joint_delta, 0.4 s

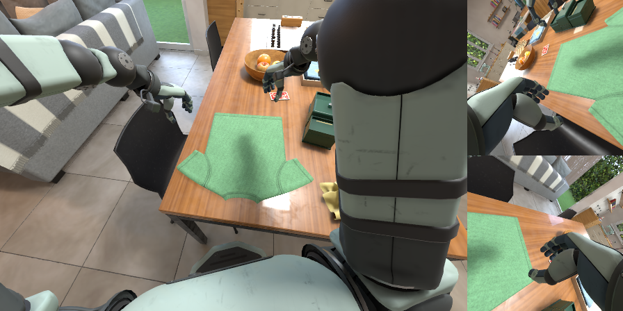R joints 152 -16 -37 98 -51 -17 4, 550 -229 943, -1 0 -100, 97 23 -1, 39, tips 13 13 104, 18 65 105, 3 66 105, -10 66 102. L joints 149 12 25 95 0 -30 -40, 541 59 920, -1 0 -100, -63 77 0, 48, tips 12 -9 104, 18 -70 106, 4 -70 105, -10 -70 102. Torso joints 543. Base. Head -12 55. Camera 125 -15 1265, 56 -12 -82, -21 -98 0

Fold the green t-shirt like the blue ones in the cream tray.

R454518548435511501487501t500499500i500500500m500500500r500500500 L469512492487438452400499t500500500i500500500m500500500r500500500 T501 B500500500
